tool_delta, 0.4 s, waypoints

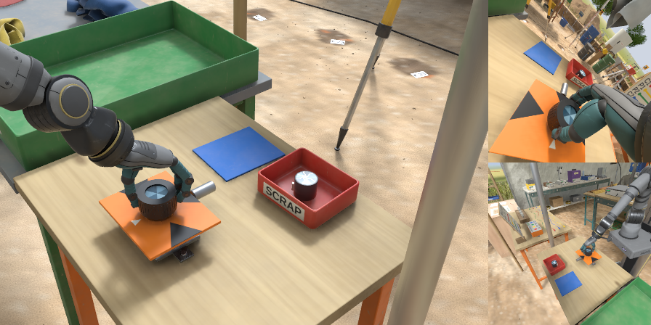R -125 544 617, -1 100 1, 94 1 35, 49, tips 13 9 105, 18 71 105, 2 71 105. Base. Camera 616, 0 61 79, 100 -1 0

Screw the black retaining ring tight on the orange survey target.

R500502499499499569486t501510499i499493500m501493499 B500500500
